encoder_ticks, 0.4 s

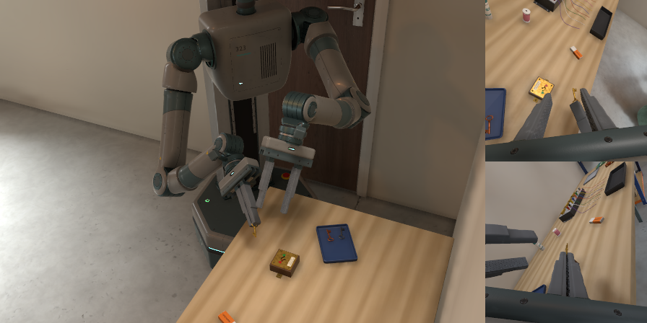R joints 26 23 -20 126 -6 -77 -95, 716 -264 100, 95 -10 -28, -29 -59 -75, 2. L joints 74 -8 -49 72 -131 84 51, 743 -222 162, 40 -49 -77, -28 -87 41, 56. Torso joints 559. Camera 1589 -575 1026, -75 25 -62, 37 93 -7
2345,2312,1815,3482,1984,1168,972,2,2892,1962,1485,2865,556,2999,2626,56,559

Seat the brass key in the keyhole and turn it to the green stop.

2344,2314,1818,3476,1990,1170,972,0,2794,2103,1431,3129,466,2943,2569,56,559
